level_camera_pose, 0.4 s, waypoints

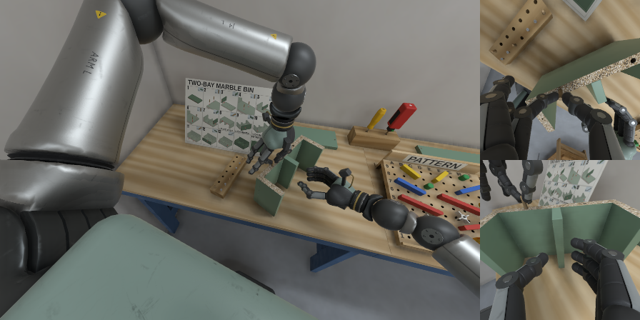R 234 519 338, -64 35 68, 72 -1 69, 36, tips 0 -28 145, 23 26 147, 0 26 147, -23 26 147. L 109 447 369, 0 100 -1, 96 0 29, 3, tips 0 12 145, 23 -78 145, 0 -9 146, -23 -84 143. Base. Camera 636, 0 77 64, 100 0 0
R558630335436535568572499569036t500500500i500500500m500500500r500500500 L527612342500600499596500529003t500500500i500500500m500500500r500500500 B500500500

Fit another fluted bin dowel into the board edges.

Ri500499500m500501500 L527612342499600499596501529006t500501500m500499500r500500501
